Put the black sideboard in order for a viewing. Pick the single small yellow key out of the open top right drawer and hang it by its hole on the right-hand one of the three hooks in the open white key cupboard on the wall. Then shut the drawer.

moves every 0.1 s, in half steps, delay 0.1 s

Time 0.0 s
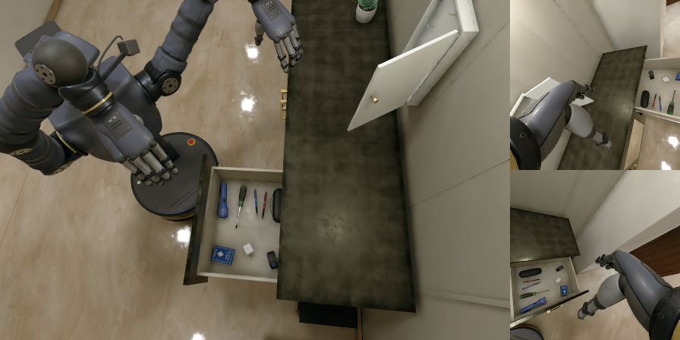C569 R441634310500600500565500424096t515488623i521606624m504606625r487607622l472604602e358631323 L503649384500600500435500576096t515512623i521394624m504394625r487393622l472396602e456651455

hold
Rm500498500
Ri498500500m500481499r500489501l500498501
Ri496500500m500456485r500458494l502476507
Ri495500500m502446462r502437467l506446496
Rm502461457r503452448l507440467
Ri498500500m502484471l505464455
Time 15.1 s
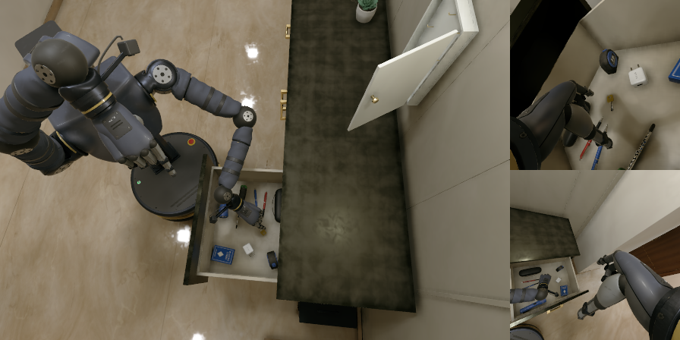C569 R441634310500600500565500424072t515488623i515606624m506543574r490540566l478539560e359631323 L478806303516599505422510562069t515512623i516399625m506456574r490460565l478461559e474742393

L504496495497490502500t500484500i500511500
L508492491492480503500t500486498i500511499
L510492490490472503500t500489493i500511489
L510490490488468501500t500488486i500512482
L510490490488466501500t501490486i501510485
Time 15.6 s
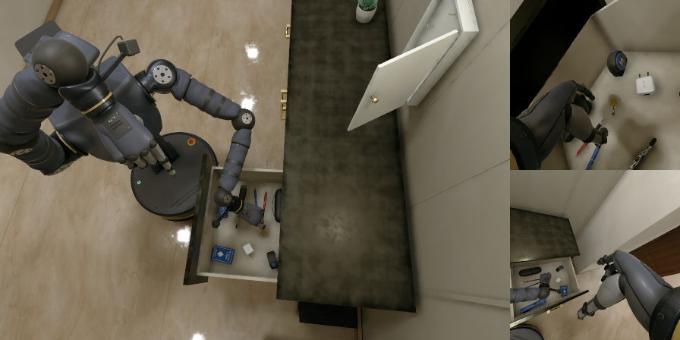C569 R441634310500600500565500424072t515488623i515606624m506543574r490540566l478539560e359631323 L479805301514599501413511548040t516492619i516417619m506457574r490459566l479461560e472744391

L509490488488466504500t501489490i501509493
L510492490488466504500t499496498i500503499m500500499
L510492490488466501500t499502499i500502500m499500500
L508490491488466501500t500498499i500501500m500500501e488502477
L506492491487468502500t501490496i501510497m500500499r500500499l500500499
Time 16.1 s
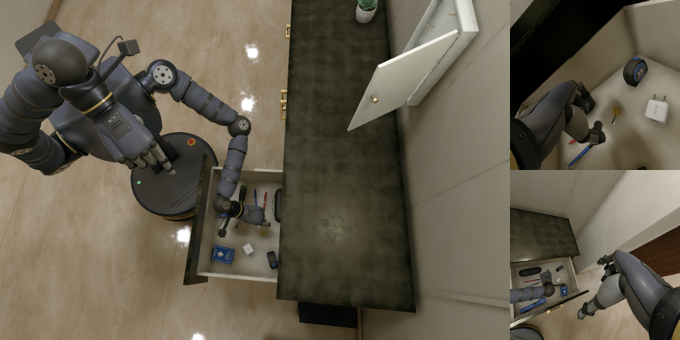C569 R441634310500600500565500424072t515488623i515606624m506543574r490540566l478539560e359631323 L482802298512599494402513516027t516483608i516426608m506457574r490459566l479461560e468747385

L507492492487468502500t500501499i500502500m501500500r500500501l501500500
L507492492488466504500t500501500i500501500
L507492492488466504500t500501501i499496501m500500501
L505494494488466501500
L505494494488466501500
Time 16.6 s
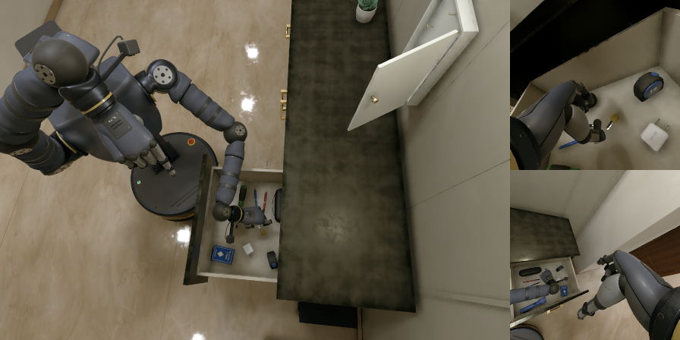C569 R441634310500600500565500424072t515488623i515606624m506543574r490540566l478539560e358631323 L484800296512598486402509483021t516479607i517429607m506457574r491460566l479461560e464748379

L505492494488468504500
L505492494488468504500
L505494494490468503500e488496477
L504494495491474502500
L502496496493482500500
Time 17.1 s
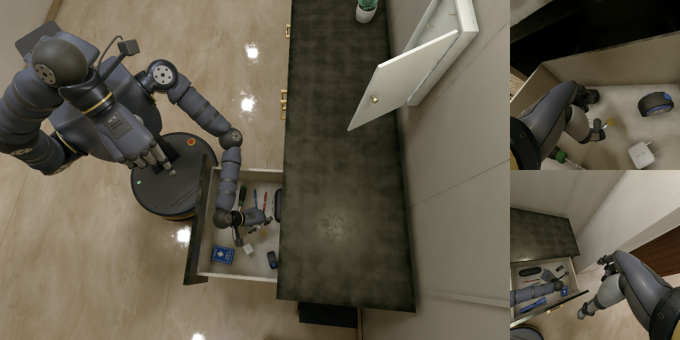C569 R441634310500600500565500424072t515488623i515606624m506543574r490540566l478539560e359631323 L485798294514597479411503454021t516478607i517428607m506457575r491460566l479461560e460749373

hold
hold
L500500500500500500500
L499498498e509486496
Le521470494
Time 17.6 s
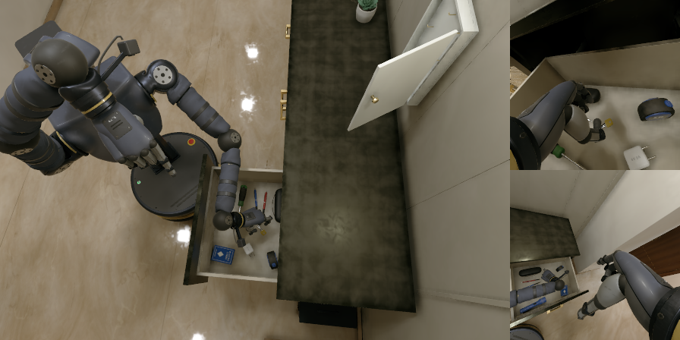C569 R441634310500600500565500424072t515488623i515606624m506543574r490540566l478539560e359631323 L486798293515596478414502449021t516478607i517428607m506457575r491460566l479461560e458749371

Le525462494
Le524462495
Le521460492
Le518458491
Le516464491
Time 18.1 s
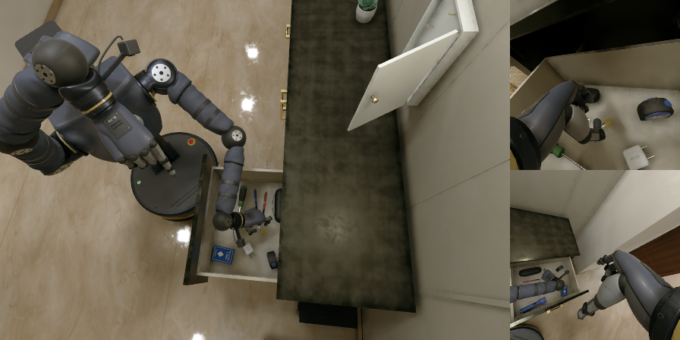C569 R441634310500600500565500424072t515488623i515606624m506543574r490540566l478539560e359631323 L486798293516596477414502449021t516478607i517428607m506457575r491460566l479461560e464739370

hold
hold
hold
hold
L498522501500498500500
L500548503500494500500
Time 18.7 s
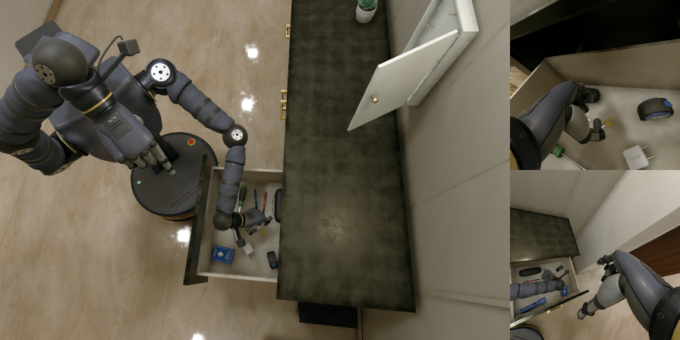C569 R441634310500600500565500424072t515488623i515606624m506543574r490540566l478539560e359631323 L486798293516596478414502449021t516478607i517428607m506457575r491460566l479461560e466735369

L501568502500494500500
L500576500e468528484
L498572501500498500500e469524486
L498558501e473522488
L500542500e478518491
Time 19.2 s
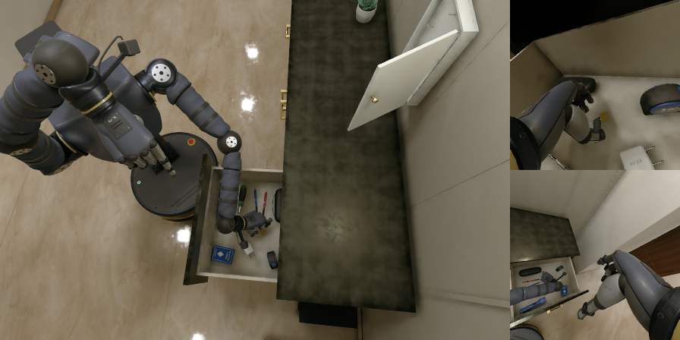C569 R441634310500600500565500424072t515488623i515606624m506543574r490540566l478539560e358630323 L486815294516596478416502445021t516478607i517428607m506457575r491460566l479461560e459742365

L500530500e484512495
L500514500e493504498
L498504501
hold
hold
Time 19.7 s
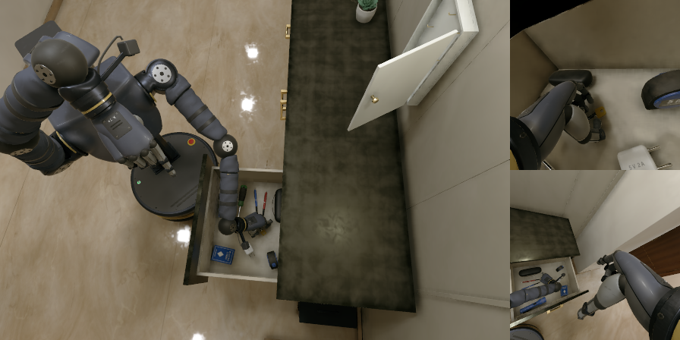C569 R441634310500600500565500424072t515488623i515606624m506543574r490540566l478539560e359631323 L486822294516596478416502445021t516478607i517428607m506457575r491460566l479461560e455745364

L500500500
L500504500
L500510500
L500512500497502500500
L502512499
L502510499500500500500
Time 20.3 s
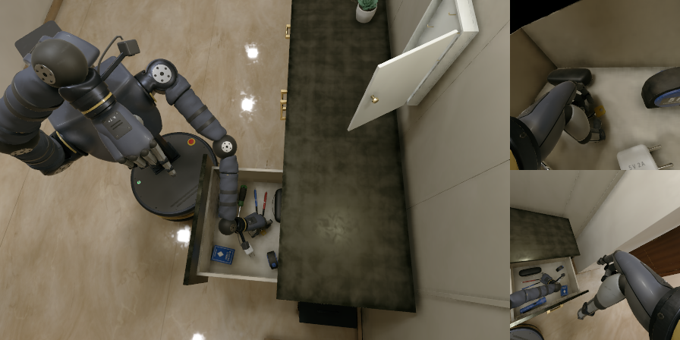C569 R441634310500600500565500424072t515488623i515606624m506543574r490540566l478539560e359631323 L486824294516596478416502446021t516478607i517428607m506457575r491460566l479461560e455745364

L499510498
L499510498
L500514500
L501516502t501501501
L501500502t501502502
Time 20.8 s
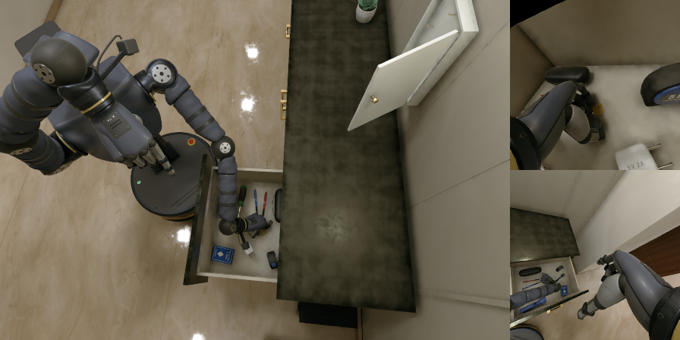C569 R441634310500600500565500424072t515488623i515606624m506543574r490540566l478539560e359631323 L486825293516596477416501446020t516477605i517428607m506457575r491460566l479461560e453746363

L501500502
hold
hold
hold
hold
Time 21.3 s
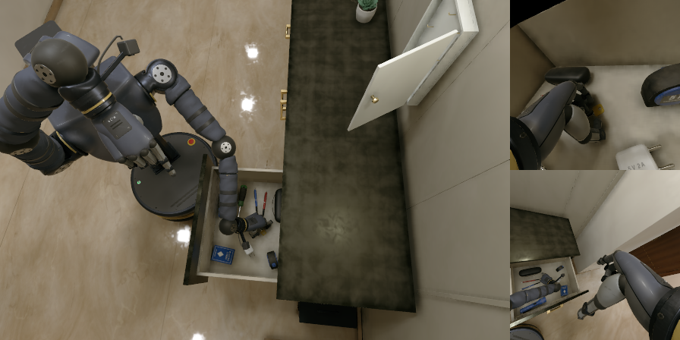C569 R441634310500600500565500424072t515488623i515606624m506543574r490540566l478539560e359631323 L486825293516596477416501446021t517478606i517428607m506457575r491460566l479461560e453746363

Lt501496500i501505500
hold
Lt500496500i500505500
Li500505500
Lt500498500i501505500
Lt500498500i501505500
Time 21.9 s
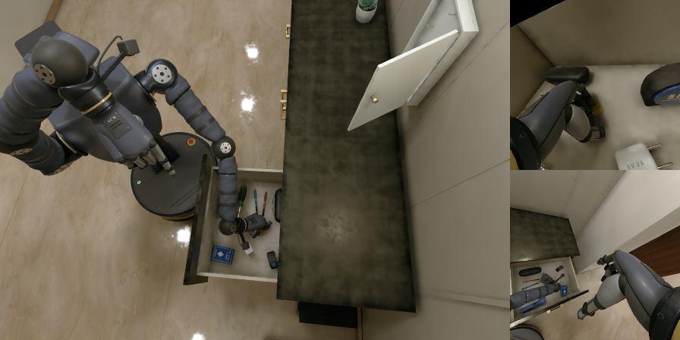C569 R441634310500600500565500424072t515488623i515606624m506543574r490540566l478539560e359631323 L486825293516596477416501446014t517474606i517434608m506457575r491460566l479461560e453746363

Lt500497500i500505500
Lt500496500i500505500
Lt499500500i500501499
L501504502t500497499i501503498m500500499r499500499l500500499
Lt500495498i501506497m500500497r499500497l500500497
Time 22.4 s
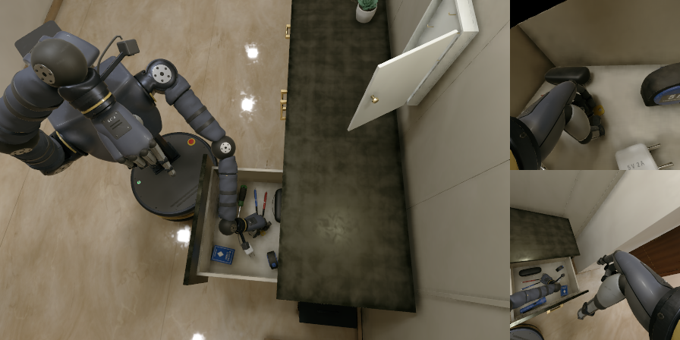C569 R441634310500600500565500424072t515488623i515606624m506543574r490540566l478539560e359631323 L486825293516596477416501446010t518472607i518438608m506457575r491460566l479461560e453746363

Lt500494498i501507497r500500497
L501506502i501508496m500500497r500500497l501500497
Lm500500497r500500497
Lm500500497r500500497l500500498
hold
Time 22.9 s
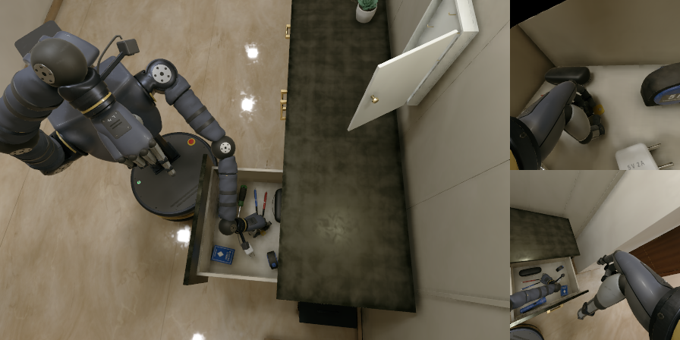C569 R441634310500600500565500424072t515488623i515606624m506543574r490540566l478539560e359631323 L486825293516596477416501446009t518471607i518437608m506456570r490460562l479461556e453746363

Lm500500497r500500497l500500498
hold
Lm500500497r500499497l500499498
hold
Lm500500497l500499498
L501504502m500499498r500499499l500499499
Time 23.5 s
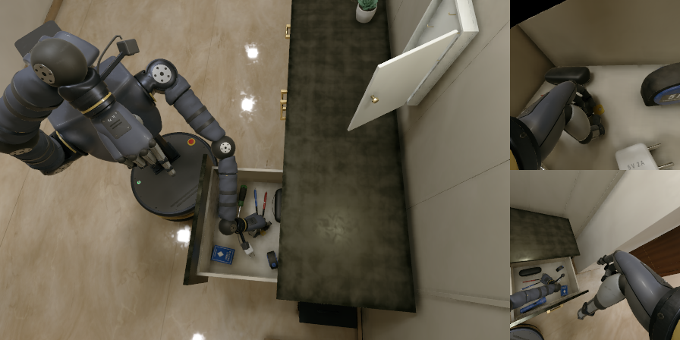C569 R441634310500600500565500424072t515488623i515606624m506543574r490540566l478539560e359631323 L485825293516596477416501446009t518471607i518437608m506456565r490459557l478460552e453746363

L501496502
L501480502
L502456499t499496497m500499499r499499499
L500432500t498498498i501505497
L500412500t498499498m500500501r500499500
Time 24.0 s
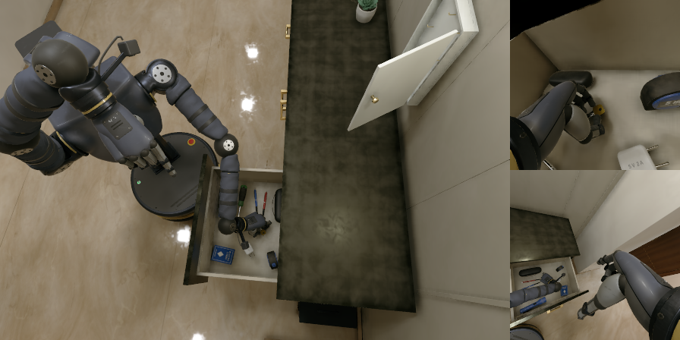C569 R441634310500600500565500424072t515488623i515606624m506543574r490540566l478539560e359631323 L486819293516596478416502446010t518471607i518438608m506455563r490458556l478459551e456745365

L502406499r500500501l501500501e540458513
L502418499t499497498i501506497
L500442500t500496498
L498472501t500497498m500500499r500499499l500500499
Lt500499498i501504498
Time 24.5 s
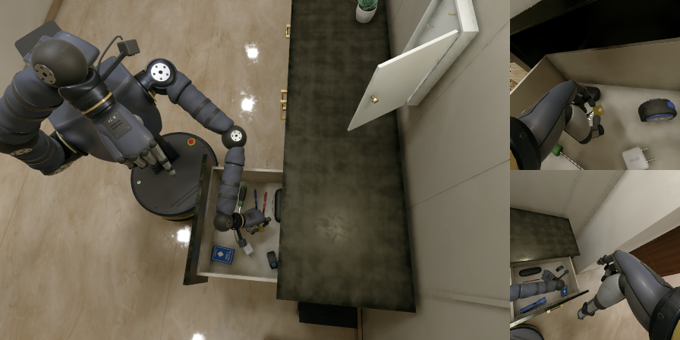C569 R441634310500600500565500424072t515488623i515606624m506543574r490540566l478539560e359631323 L486799294516596477416501446010t517471607i518438608m506455564r490458557l479459552e465736368

Lm500500501r500500501l500500501
hold
R500498500 L500498500m500500502
R500488500e500488500 L500488500e499486498
R500472500e499470498 L502472499e499470498
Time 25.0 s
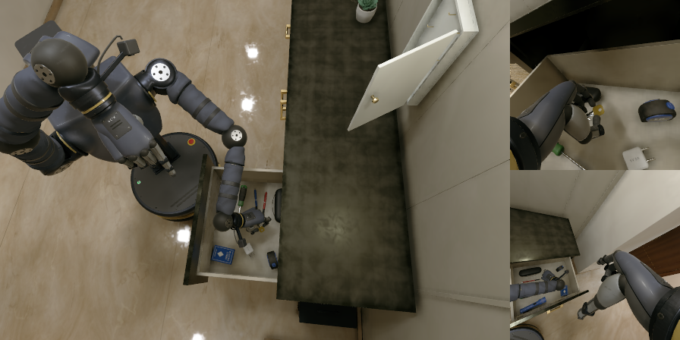C569 R441633310500600500565500424071t515488623i515606624m506543574r490540566l478539560e359631323 L486798294516596478416502446010t517472606i518438608m506455565r490458558l478459553e465736368

R498456501e501460502 L500458500e499458498
R498448501e509462508 L498448501e503454500
R500450500e509462508 L500450500e503456500
R501456502e505460504 L500456500e500458500
R500458500e500460500 L500460500e499460498
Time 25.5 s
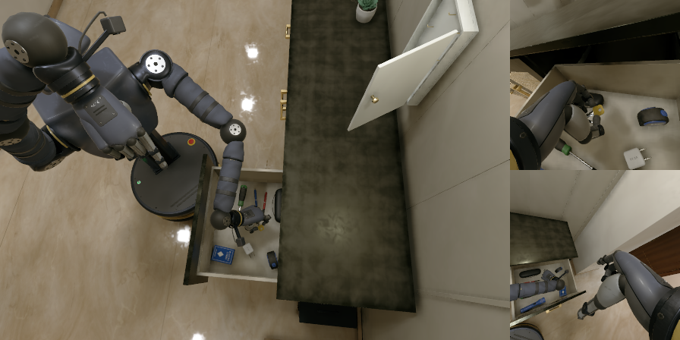C569 R441621310500600500565500424072t515488623i515606624m506543574r490540566l478539560e360621325 L486786293516596478416502446010t517472606i518438608m506455565r490458558l478459553e466725368

R500460500e499460498 L500460500e499460498
R500460500e499458498 L500460500e500460500
R500462500e495456496 L498462501e499460498
R500470500e486452488 L498472501e496462498
L499488498
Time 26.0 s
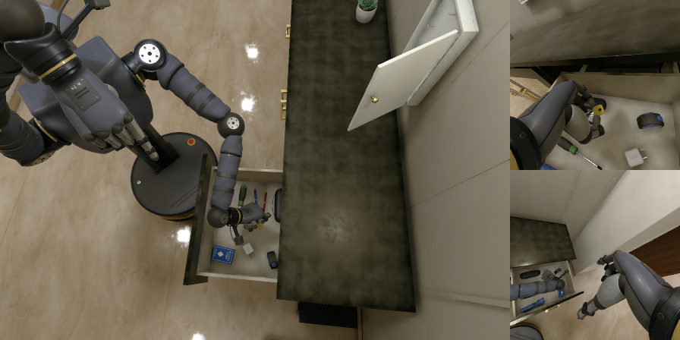C569 R441610310500600500565500424072t515488623i515606624m506543574r490540566l478539560e360610324 L486775294516596478416502446010t517472606i518438608m506455565r490458558l478459553e466714368

hold
L500500500
hold
R498498501
L501496502
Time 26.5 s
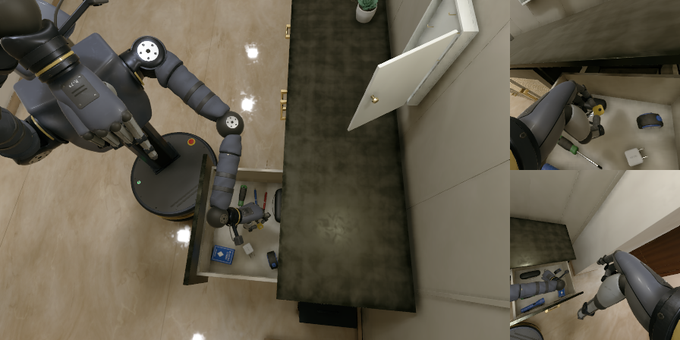C569 R441610310500600500565500424072t515488623i515606624m506543574r490540566l478539560e359606323 L486774293516596478416501446010t517472606i518438608m506455565r490458558l478459553e465711368

L506476511501500504500
L513454520504502509500
L524434535504502512500
L535422546502500509500
L547422555501500502500t500498499e546460558
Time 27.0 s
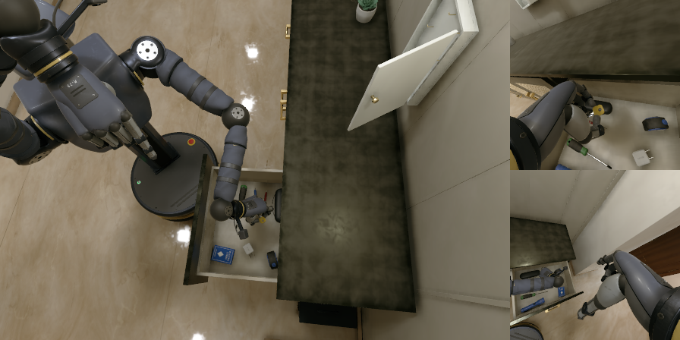C569 R441610310500600500565500424072t515488623i515606624m506543574r490540566l478539560e358606323 L490763299510597479416497446010t517472606i518438608m506455565r490458558l478459553e471707373

L552432559499500496500t500497498i501505498e543460560
L559442561497498490500t500498498i501504499m500500499r500500499
L565450563495498484500i500504499
L571458564493498478500m500501500r500500501
L571464564492496473500
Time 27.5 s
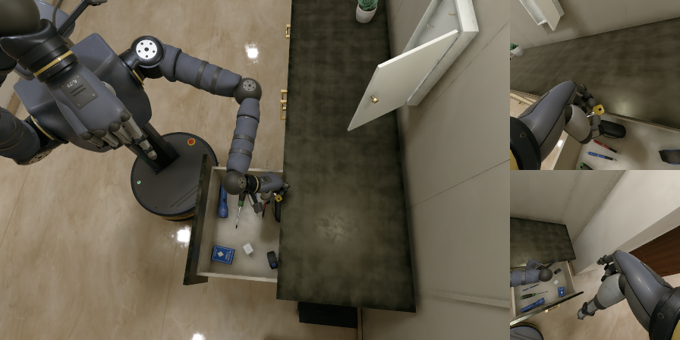C569 R441610310500600500565500424072t515488623i515606624m506543574r490540566l478539560e359606323 L506747315519595477416503446010t518471606i518437609m506455564r490458557l478459553e482699391

L571470564490496470500m500500501e517480572
L574474565489496468500
L572472566490496470500
L571470567491496472500
L568464567492496473500
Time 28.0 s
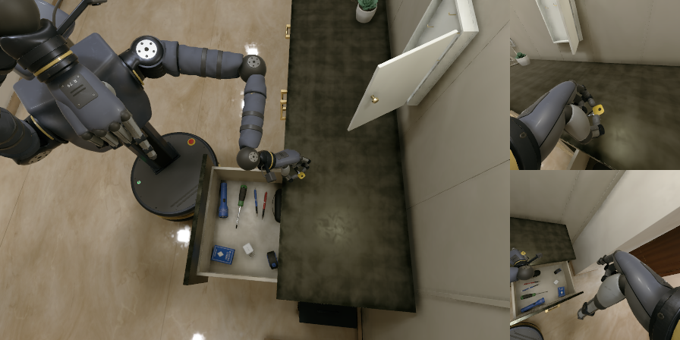C569 R441609310500600500565500424072t515488623i515606624m506543574r490540566l478539560e358606323 L527738333545584469421520442010t518471606i518437609m506456566r490458559l478459553e486695410

L566460568492496476500e499478566
L563456567493498478500e497476565
L562452569493498478500e494478565
L557450569493498480500e491476562
L556448568494498482500
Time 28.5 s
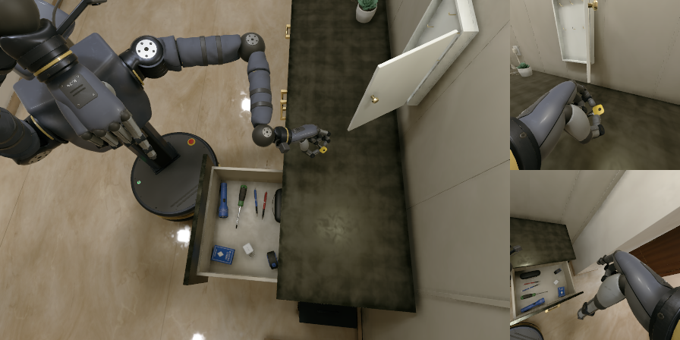C569 R441609310500600500565500424072t515488623i515606624m506543574r490540566l478539560e358606323 L545726351563570465429533438010t518471606i518437609m506456566r490458559l478459553e485689429

L553444567495498484500
L552442569495498486500
L550440570496498488500t499499499i501505497
L549438568496498488500
L548436567497498490500
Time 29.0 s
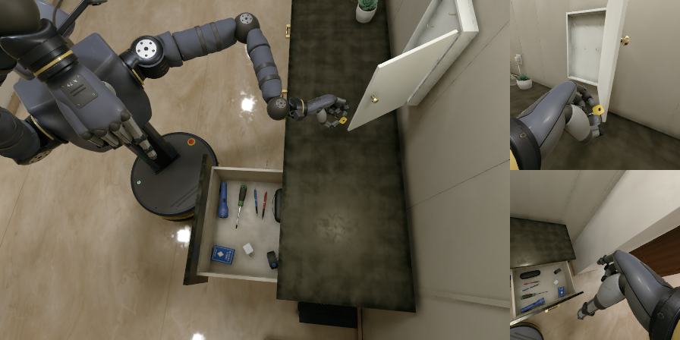C569 R441609310500600500565500424072t515488623i515606624m506543574r490540566l478539560e359606323 L560710370572559463435539435010t517471606i518437608m506456566r490458559l478459553e481684444

L545436566497498490500
L546436568497498490500
L546434568496498491500
L548434567497498492500
L549436565498500491500
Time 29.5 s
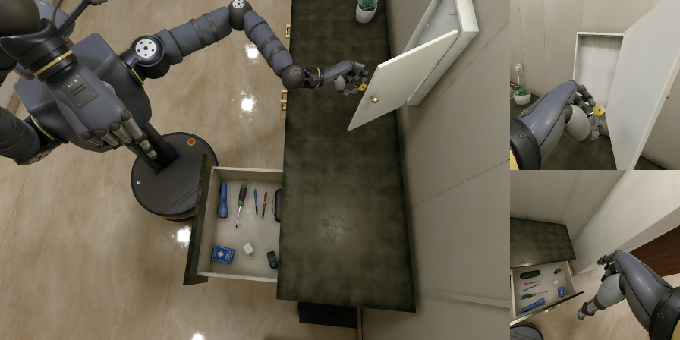C569 R441609310500600500565500424072t515488623i515606624m506543574r490540566l478539560e359606323 L574692388577552463439542433010t517472606i518438608m506456566r490458559l478459553e476680455

L553438563497500490500
L556440561496498488500
L563442557496498488500t500497499i501505498r500500499
L570450550496498488500i501506497m500500499l500500499
L568466534496498488500t500496498i501507497m500500498r500500498
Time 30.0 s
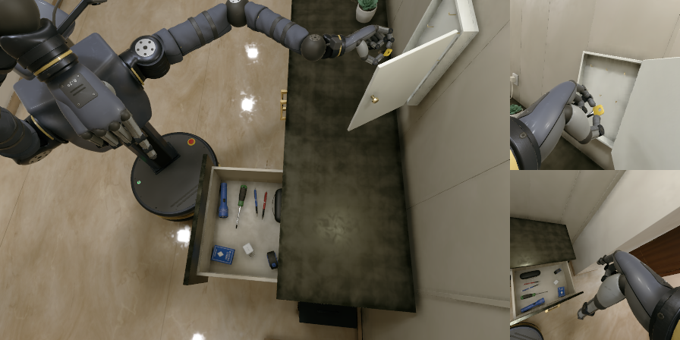C569 R441609310500600500565500424072t515488623i515606624m506543574r490540566l478539560e359606323 L590675405582543462444546431010t517471607i518438608m506456566r490458558l478459553e475678457

L558484514497498490500t500495497r500499498l500500499e524500462
L536496501i502508496e517498472
L510498497499500496500m500499499
L500498500t499496497i501507496l500499499
Lt499498498i500505498
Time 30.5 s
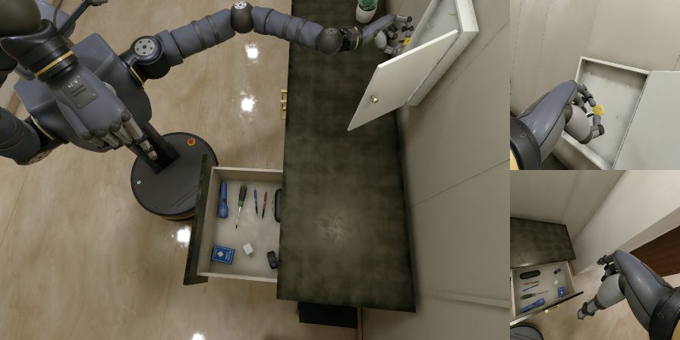C569 R441610310500600500565500424072t515488623i515606624m506543574r490540566l478539560e359606323 L601672408585537462448548430010t518471607i519437608m506455563r490457556l478459552e479678450

Lt499499498m500501501l501500500
Lm500501502r500501501l501501501
Lr500501502l501501502
L499500498
L499500498
hold
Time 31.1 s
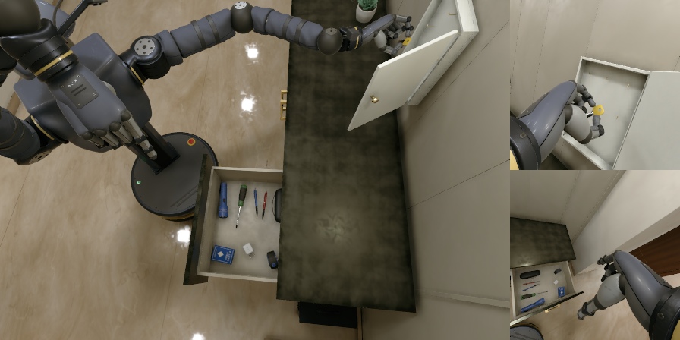C569 R441609310500600500565500424072t515488623i515606624m506543574r490540566l478539560e359606323 L601672408585537462448548430010t517471606i518438608m506456565r490458558l479459553e479678450

L499498498
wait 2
L522512489
L546524478498498501500
L557530472m500500501
L552526476t500498498i501505497
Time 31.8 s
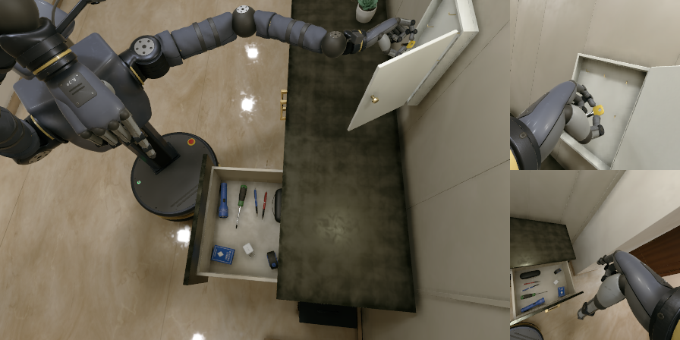C569 R441609310500600500565500424072t515488623i515606624m506543574r490540566l478539560e359606323 L605674406585537462448548429010t517471606i518438608m506456565r490458558l479459553e482679444

L530514487t500497498i501506497m500500499r500500499l500500499
L508502497t500496498i501507497r500499498
Lt499497498i501506497m500499498l500499499
Lt499499499i501504498m500500499
Lm500500501r500501501
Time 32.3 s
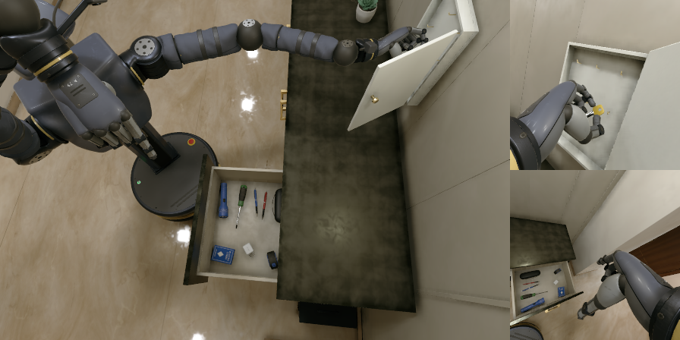C569 R441609310500600500565500424072t515488623i515606624m506543574r490540566l478539560e359606323 L613678402585537462448547429010t517471607i518438608m506455564r490457557l478459552e485680433

Ll501501501
L503500498
L510502493
L515504486
L518506484
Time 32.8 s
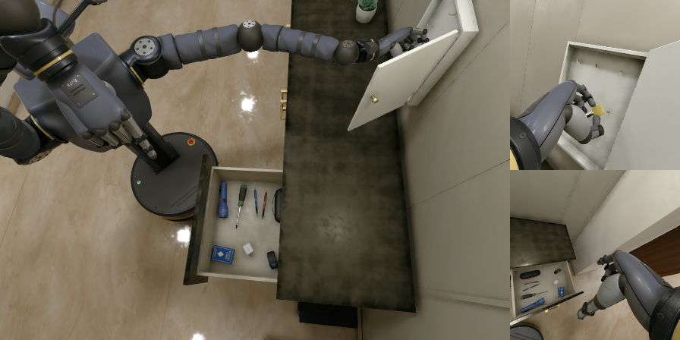C569 R441609310500600500565500424072t515488623i515606624m506543574r490540566l478539560e359606323 L614678402585537462448547429010t517471607i518438608m506455565r490458558l479459552e486680431

L516506485
L513504490
L508500494501500502500
hold
hold
